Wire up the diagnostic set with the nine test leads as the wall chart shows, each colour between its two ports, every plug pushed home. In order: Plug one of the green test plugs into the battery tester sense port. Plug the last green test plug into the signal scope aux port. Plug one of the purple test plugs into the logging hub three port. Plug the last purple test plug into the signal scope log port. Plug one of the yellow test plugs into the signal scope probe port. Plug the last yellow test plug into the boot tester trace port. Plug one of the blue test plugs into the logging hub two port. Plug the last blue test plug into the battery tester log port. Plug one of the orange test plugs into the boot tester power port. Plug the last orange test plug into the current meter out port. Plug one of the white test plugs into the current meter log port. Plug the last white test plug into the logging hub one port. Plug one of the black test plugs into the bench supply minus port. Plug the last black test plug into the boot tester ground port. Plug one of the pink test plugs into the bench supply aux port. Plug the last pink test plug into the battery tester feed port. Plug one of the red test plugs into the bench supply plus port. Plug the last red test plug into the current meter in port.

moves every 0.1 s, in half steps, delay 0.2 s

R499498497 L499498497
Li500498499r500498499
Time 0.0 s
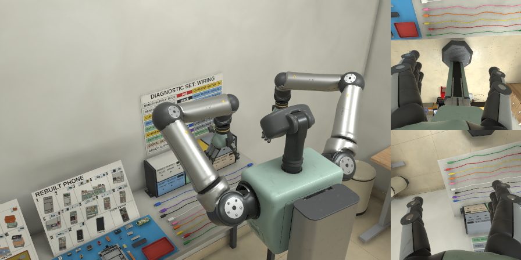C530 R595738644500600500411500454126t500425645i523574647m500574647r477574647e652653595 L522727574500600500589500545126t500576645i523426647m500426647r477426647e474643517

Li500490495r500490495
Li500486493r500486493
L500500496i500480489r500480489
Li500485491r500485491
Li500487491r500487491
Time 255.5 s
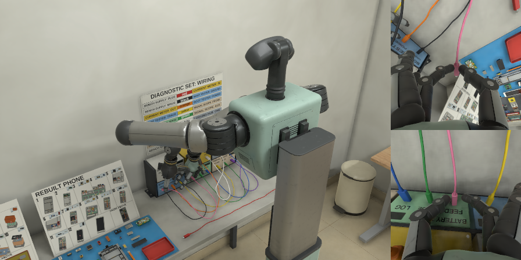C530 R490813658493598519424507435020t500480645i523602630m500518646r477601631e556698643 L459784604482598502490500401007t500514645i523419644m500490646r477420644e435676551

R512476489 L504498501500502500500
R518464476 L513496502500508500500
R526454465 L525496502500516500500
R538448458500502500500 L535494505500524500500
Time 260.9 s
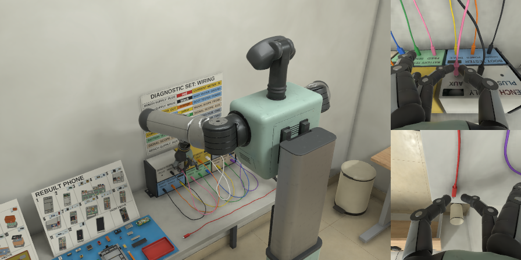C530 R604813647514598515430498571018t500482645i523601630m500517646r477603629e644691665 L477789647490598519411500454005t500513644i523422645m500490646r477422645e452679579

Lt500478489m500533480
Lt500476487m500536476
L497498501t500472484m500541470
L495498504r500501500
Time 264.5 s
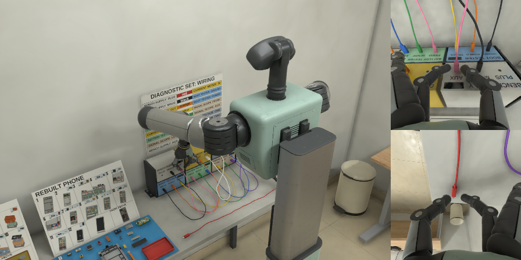C530 R604813647514598515430499571018t500482645i523601630m500517646r477603629e644691665 L478784646490598519411500454017t500518645i523405635m500483646r477402633e451675578

L522486431500478500500r500499499e485494483
L511508430500468500500
L504520433498464499500
L502522436498464499500
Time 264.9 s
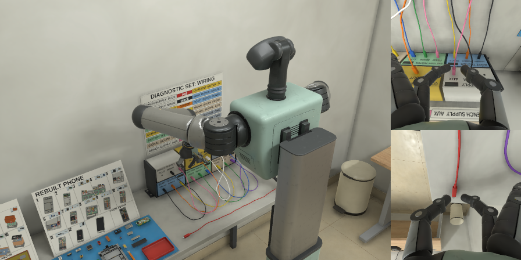C530 R604813647514598515430499571018t500482645i523601630m500517646r477603629e644692665 L484777631488598519418500443018t500518645i523397629m500483646r477398630e445673572

L501518441500464500500
L500512442500464500500
L500508442500462500500
L502506443500462500500
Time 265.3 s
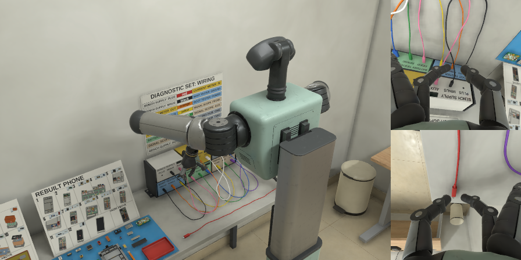C530 R604813647514598515430499571018t500482645i523601630m500517646r477603629e644691665 L484782618484598514437501423018t500518645i523397629m500483646r477398629e444677569

L502506443500464500500e496498495
L502506443500464500500e498482503
L500504447500464500500e497488501
L501504445500464500500e494504491
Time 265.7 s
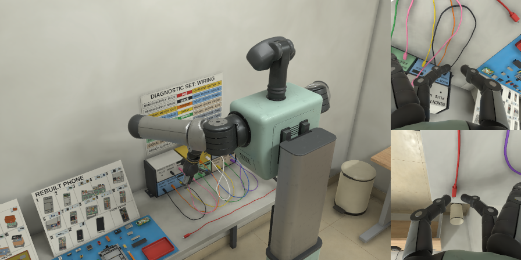C530 R604813647514598515430498571018t500482645i523601630m500517646r477603629e644691665 L484783606480598509461501408018t500518645i523397629m500483646r477398629e443677567

L500504442500464500500e493512486
L500506442500464500500e496498495
L500508442500464500500e497488501
L501512445500464500500e494500494
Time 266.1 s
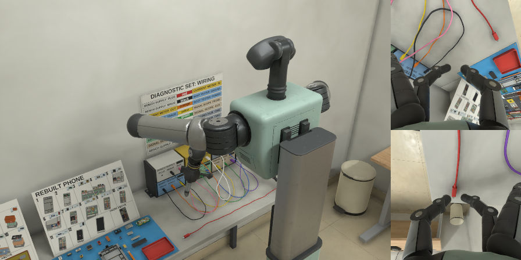C530 R604813647514598515430499571018t500482645i523601630m500517646r477603629e644691665 L484784595479598505484501401018t500518645i523397629m500483646r477398629e442678565

L500524442500464500500e492520483
L500536440500464500500
L501554438500466500500e493552467
L500572440500470500500e495564458
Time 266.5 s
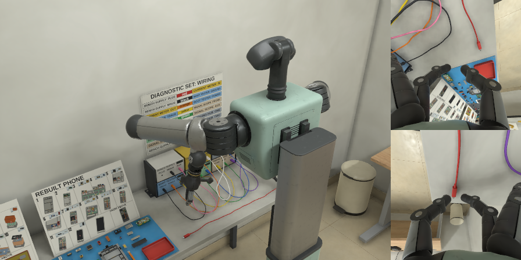C530 R604813647514598515430499571018t500482645i523601630m500517646r477603629e644691665 L484789582479598498516501401018t500518645i523397629m500483646r477398629e441681562

L500576447501476498500e500564454
L500570457501480498500e500562447
L501556467500486500500e502560446
L501544474500490500500e502546453
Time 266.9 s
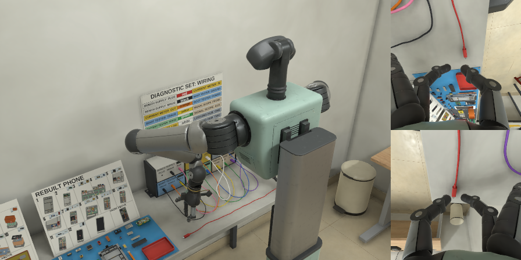C530 R604813647514598515430499571018t500482645i523601630m500517646r477603629e644691665 L484802571480598494535501406018t500518645i523397629m500483646r477398629e440692555

L500522486502494501500e501522474
hold
hold
hold
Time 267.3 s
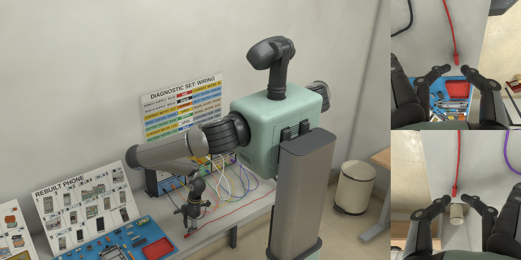C530 R604813647514598515430498571018t500482645i523601630m500517646r477603629e644691665 L484812565480598492543501410018t500518645i523397629m500483646r477398629e441701546

hold
hold
L501500498
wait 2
L500498500
hold
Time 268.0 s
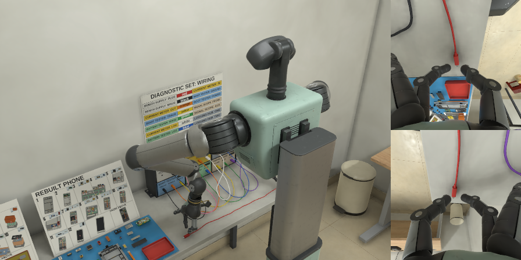C530 R604813647514598515430499571018t500482645i523601630m500517646r477603629e644691665 L484812565480598492543501410018t500518645i523397629m500483646r477398629e441702546

R501500498 L501500498
R503510499500502500500 L500510500
R504520501 L500520500501498498500
R503522499500502500500 L500524500
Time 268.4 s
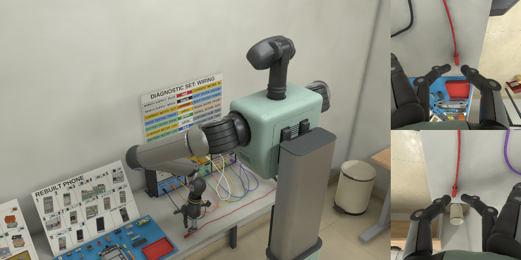C530 R605814647514598515430499572018t500482645i523601630m500517646r477603629e644692664 L484813566480598492543501410018t500518645i523397629m500483646r477398629e441702546

R502522497500502500500 L500522500500498500500e507520490
R501520498 L501520498e506522487
R502518497 L499518497e506518487
R499514497e502514494 L501514498
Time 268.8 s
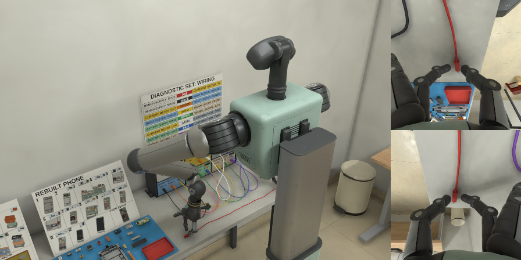C530 R605819648514598515431499573018t500482645i523601630m500517646r477603629e642694664 L484818566481598492544501410018t500518645i523397629m500483646r477398629e442706544

R499510497e506514492 L501512498
R501506498e503508495 L501506498
Rt500499501 Lt500501501
Rt500498501 Lt500502501
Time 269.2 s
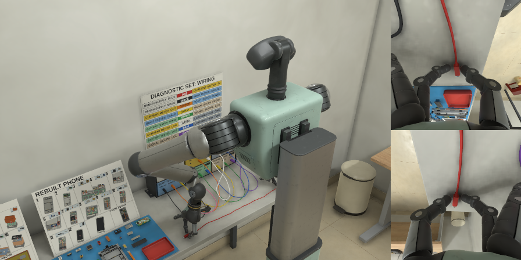C530 R605821647514598515431499573017t500482644i523601630m500517646r477603629e643696663 L484820566481598492544501410017t500518644i523397629m500483646r477398629e443707544

hold
Rt500499501m500499500 Lt500500501m500501501
Rt500503501m500496500 Lt500497501m500504501
hold
Rt500503501m500496500 Lt500496501m500506500
R499506502t500504500m500495500 Lt500495500m500506499
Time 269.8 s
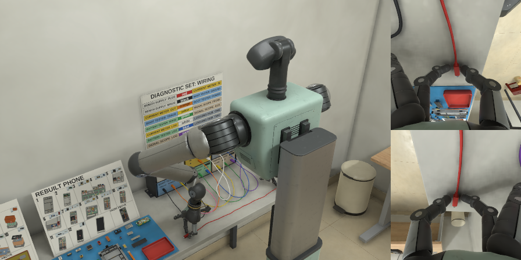C530 R605821647514598515431499572015t500483644i523601630m500515646r477603629e643697663 L484820566481598491544501410015t500517645i523397629m500484647r477398629e443707544

Rt500504500 Lt500495500m500506500
Rm500495500 Lt500499500m500501500
R498506503t500501500m500498499 Lt500496498m500506497r500501501
Rt500504498i500499500m500494497r500497503 Lt500493497i500503503m500510495r500505504
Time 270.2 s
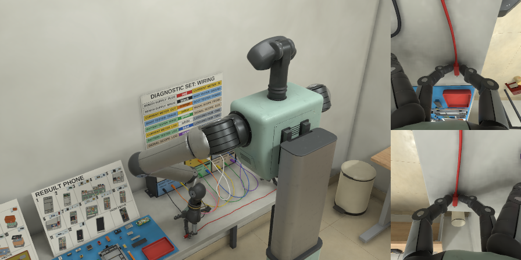C530 R605821647515598514431500572009t500485645i523601630m500512647r477603629e643696663 L485820565481598491544500410009t500515645i523397629m500489647r477398629e443707544

Rt500507497i500496503m500489495r500494505 Lt500490496i500507506m500513494r500506505
Rt500508497i500493505m500489495 Lt500491497i500508506r500506505
Ri500494505r500494505 Li500507506m500511495r500506505
Ri500496503r500494505 Li500506505r500506505
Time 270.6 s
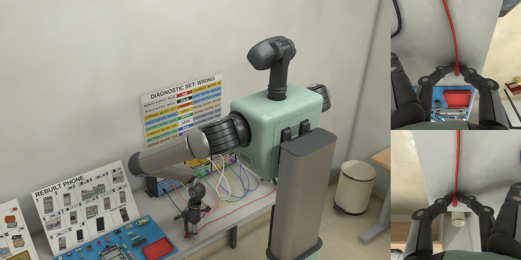C530 R605821647515598514431500572007t500485644i523596635m500510646r477599632e643697663 L485820566481598491544500410006t500514645i523401633m500490646r477402633e443707544

Rr500494505 Li500507504r500507505
Ri500499501r500493505 Lr500506504
hold
Li500498499r500504502
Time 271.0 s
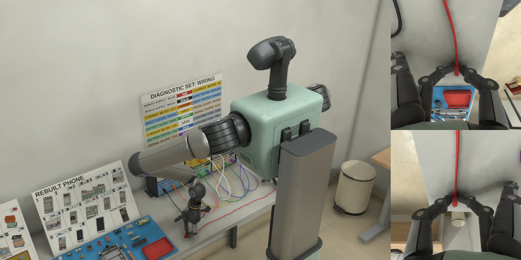C530 R605821647515598514431500572006t500485644i523590639m500509646r477594637e643697663 L485820566481598491544501410006t500514645i523408638m500490646r477408638e443707544

R499502502i500499501r500497502 L500502500r500504502
R497492501 L502490501r500504502
R496478499 L503478502r500505503
R498468496t500505499m500494498 L503470502t500494498m500507497r500505502
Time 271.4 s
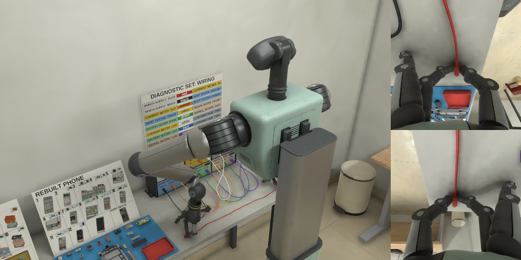C530 R605821647514598515431499573006t500485644i523589640m500509646r477588640e643696663 L485820566481598491544501410006t500514645i523413641m500490646r477415642e443707544

R499468494t500503499i500502499m500497499r500502499 L504470501t500496499i500498498m500504499r500502501
R499482494i500504497r500504497 L504480498i500497497r500498499
R499494497i500504497r500505497 Li500496497m500505498r500495497
Ri500504497r500505497 Li500494496r500495497
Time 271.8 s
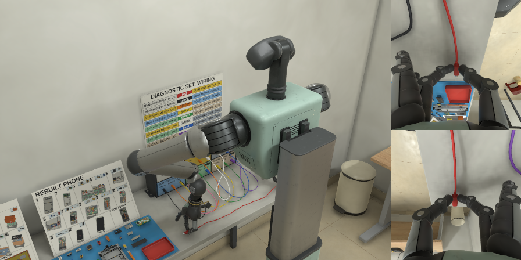C530 R604815647514598515431499573007t500485644i523589640m500510646r477587641e645694663 L485814567481598492544501410007t500514645i523411640m500489646r477419644e442705544

Rr500502499
Rr500502498
hold
Rt500504499m500494498 Lt500495498m500508497
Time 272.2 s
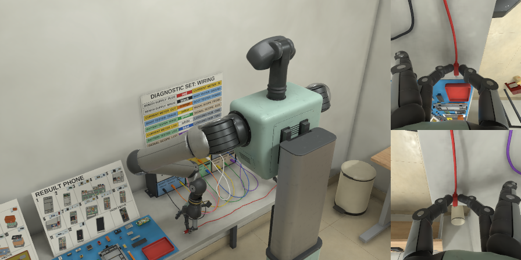C530 R604815647514598515431499573007t500485644i523591639m500511646r477592638e645694663 L485814567481598492544501410007t500514645i523408638m500489647r477414641e442705544

Ri500501499m500493497r500496503 Li500501500m500509497r500502501
R499492497500498500500t500505498r500493504 L501494498500504500500t500494498i500502501r500504502
R498480496500492500500i500500499m500492497 L503480499500510500500i500502501r500505502
R487468498500482500500 L501468506500520500500i500506503r500504502
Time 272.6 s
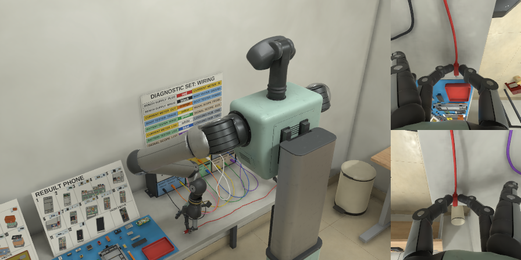C530 R604815647514598515431499573007t500485644i523591639m500511646r477593637e645694663 L485814567481598492544501410007t500514645i523407637m500489647r477414641e442705544

R469462499500474500500i500502499r500495503 L497462515500528500500
R453462498500468500500r500495503 L491464525500534500500i500506504m500509496
R443462498499466497500e454492522 L488466533500536500500i500506503r500501501
R441464499499466497500e444490523 L485468536499534502500
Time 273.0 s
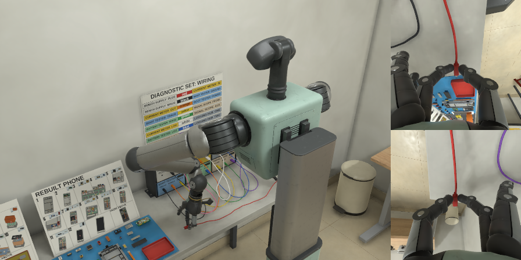C530 R601809647512598516423499563007t500486644i523587641m500510646r477585641e645691664 L485808569480598495531501405007t500514645i523413640m500489647r477418643e441702545

R437466501500464500500e443486520 L483470537499534502500
R438470499500464500500e448490516 L484472535500534500500
R436470498498464499500 L485472536500536500500t500493497i500501501m500510496r500501500
R439472498498466499500 L484474538500534500500t500494498i500502501m500509497e492468509
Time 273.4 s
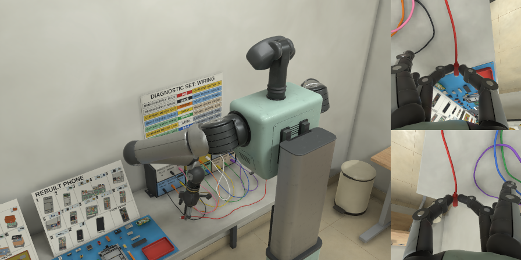C530 R588801647507598518409499541007t500486644i523589640m500510646r477581644e634689668 L482801577478598500504501400007t500514645i523419643m500490647r477419644e439696548

R437474501500466500500 L483476539500534500500t500493497m500511496r500502501
R437478501500466500500 L484478538500534500500t500492497i500502501m500513495
R437480501498466499500 L484480538502534501500t500493497m500511495r500502501
R435480500498464499500 L484480538502536501500m500509496
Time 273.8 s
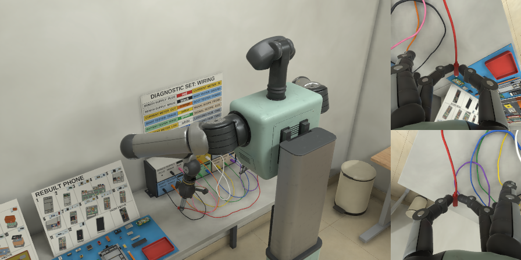C530 R573795647502598519401500515007t500486644i523589640m500510646r477581644e624687671 L478795585479598506478501403006t500514645i523421644m500489647r477420644e437690549

R435480500500464500500e449484504 L484480538499536502500t500494498
R435480497500466500500 L483480539500534500500t500493497m500511495
R432478500500466500500 L485480540500534500500t500492496m500513494
R428480500500464500500 L482480541502534501500t500490496m500515493
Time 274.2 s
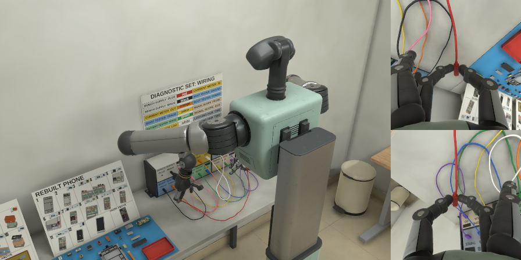C530 R559791648498598518401500487007t500486644i523589640m500510646r477581644e613685672 L474791594481598511452501412006t500514645i523421645m500489647r477422645e435685548

R420480501500464500500 L483480544502536501500t500492497i500501500m500512495
R418484500497468501500 L480478544500536500500t500491497m500514494
R419486499497474501500e441488492 L478474550500534500500t500492497m500512495e501476510
R431488499500478500500r500498500 L475476558500532500500t500491496m500514494e502474518
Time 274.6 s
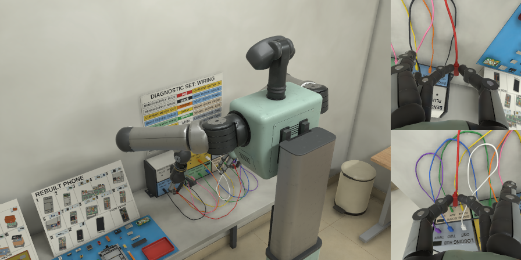C530 R540787648493598516409500458007t500486644i523589640m500510646r477581644e598682671 L470786605485597517428501430006t500513645i523422645m500490647r477422645e434680548

R447490500500484500500r500499500 L472478568500532500500t500489496m500516493
R468494500499490502500 L470490562499526502500t500491496m500514494
R488496499 L477508549502514501500t500490496m500516493
L480518537502506501500t500491496m500514494
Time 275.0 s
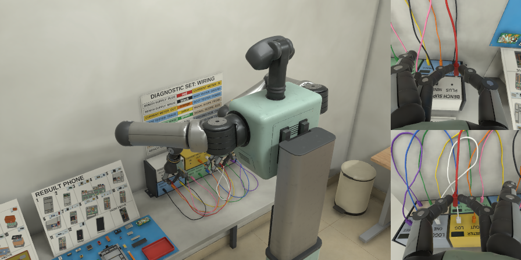C530 R526785648491599514416500446007t500486644i523589640m500510646r477580644e590680670 L464782617489598519415501448006t500513645i523423645m500490646r477422645e434676551

R501498498502500501500 L484522528t500495498m500508497
L486522522i500499500r500499500
L489518517i500498499
R504500498 L493512510m500509496r500498499
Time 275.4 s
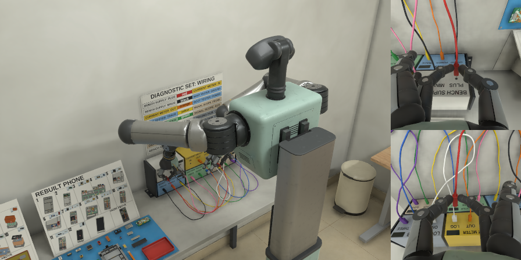C530 R524785648490598514417500444007t500486644i523589640m500510646r477580644e589680669 L459787627490597520411500454006t500513645i523423645m500489647r477422645e437679556

hold
hold
hold
hold
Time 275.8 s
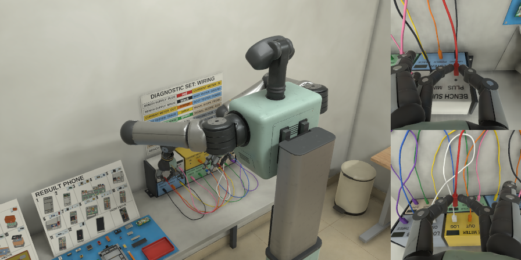C530 R524785648490598514417500444007t500486644i523589640m500510646r477580644e589680669 L457789629490597520411500454006t500514645i523421644m500489647r477421644e438680557

hold
hold
R503498502
hold
R503498499
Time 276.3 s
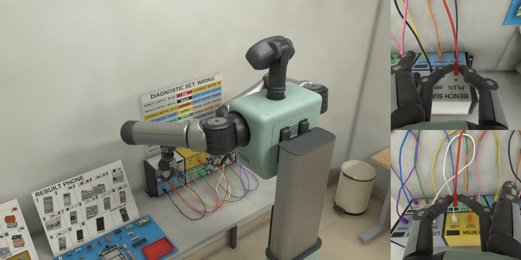C530 R524785648490598514417500444007t500486644i523589640m500510646r477580644e589680669 L458789629490597520411500454006t500514645i523421644m500489647r477420644e438680557

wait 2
L499498502t500491496i500498499m500514494r500498499
L498498506498500499500t500486494m500521490r500499499
L498498511497500498500i500500501r500501500
L496496509i500502501m500521489r500502501
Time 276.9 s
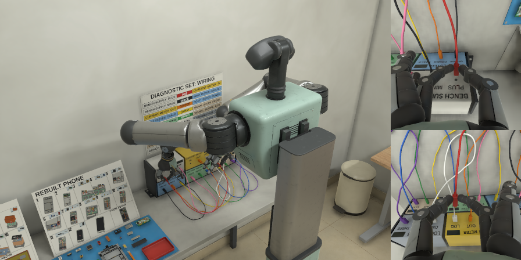C530 R525785649490598514417500444007t500486644i523589640m500510646r477580644e589680669 L457789629490597520411500454006t500514645i523420644m500490647r477420644e438680557

L496496507
L496498507r500502501
L497498505
L498498503
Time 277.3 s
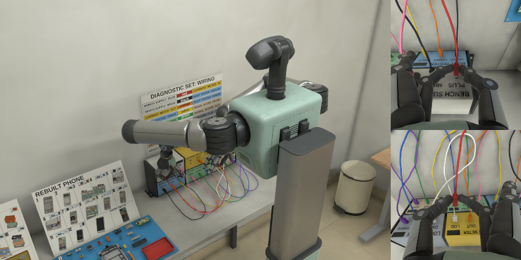C530 R525785649490598514417500444007t500486644i523589640m500510646r477580644e589680669 L456789631491598519411500454005t500513645i523421645m500490646r477421644e438679559

L497498505
L498498506t500485493m500523488
Lt500482491m500527485
Lt500479489m500531481
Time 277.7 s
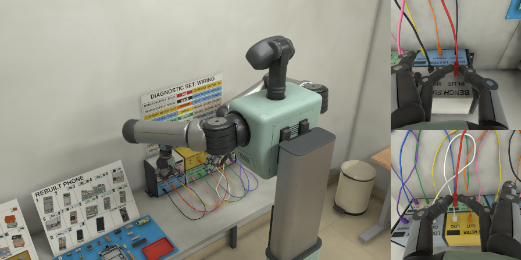C530 R525785648490598514417500444007t500486644i523589640m500510646r477580644e589680669 L455789632491598518411500454005t500513645i523422645m500490646r477422645e439680560

Lt500477488m500535478
Lt500474486i500501500m500538474
L498498503t500472484m500541470
L497498505
